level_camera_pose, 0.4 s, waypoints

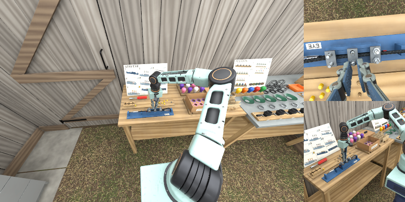R 23 646 551, 0 100 1, -96 0 -27, 14. Base. Camera 726, 0 73 69, 100 0 0
R506661388500600501404500473014 B500500500

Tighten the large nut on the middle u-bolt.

R508661387500600501417499556009
